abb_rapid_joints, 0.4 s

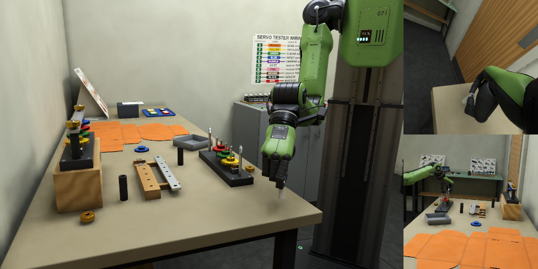R joints 22 -4 90 -72 -6, 610 -117 41, 5 1 -100, 99 10 5, 1, tips 17 34 106, 19 57 108, 6 43 65, -10 42 57. Torso joints 715. Base. Camera 1215 44 312, -83 -50 -24, -52 86 0
MoveAbsJ [21.7,-4.0,89.7,-71.7,-5.8], vmax, fine, tool0;
g_MoveTo 0.9;
Set_thumb [17.3,34.1,106.1];
Set_index [19.0,56.6,108.1];
Set_middle [6.3,43.4,64.7];
Set_ring [-10.1,41.6,57.3];
Set_torso [715.1];
Set_base [0.0,0.0,0.0];

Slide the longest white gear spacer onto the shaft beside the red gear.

MoveAbsJ [21.4,1.0,105.3,-86.6,1.5], vmax, fine, tool0;
g_MoveTo 0.0;
Set_thumb [18.6,38.1,104.5];
Set_index [19.8,51.1,105.5];
Set_middle [6.7,44.3,63.7];
Set_ring [-10.0,42.4,55.8];
Set_base [-0.1,0.0,0.0];
